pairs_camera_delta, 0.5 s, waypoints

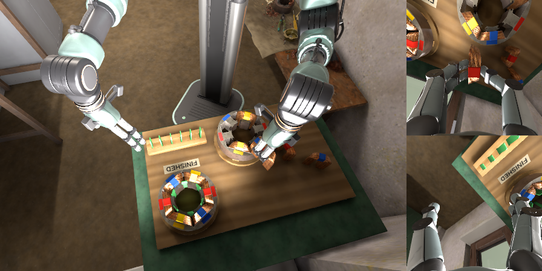R -243 -5 604, 0 45 89, 91 38 -19, 126, tips 0 -75 146, 12 74 147, -12 74 147. L 179 40 592, -1 47 89, 80 -52 29, 16, tips 0 17 145, 12 -16 147, -12 -16 146. Base. Camera 756, 0 -45 -89

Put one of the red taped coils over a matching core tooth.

R: position x=+0 y=+0 z=+0 rotation rx=-0.1 ry=-0.1 rz=+0.0 index index_x=+0 index_y=+0 index_z=+0 middle middle_x=+0 middle_y=+0 middle_z=+0 | L: position x=-91 y=-81 z=+53 rotation rx=+0.0 ry=+9.0 rz=+18.6 grip=-15 thumb thumb_x=+0 thumb_y=-11 thumb_z=-4 index index_x=+0 index_y=+8 index_z=-3 middle middle_x=+0 middle_y=+9 middle_z=-3 | base forward=+0 left=+0 turn_left=+0.0
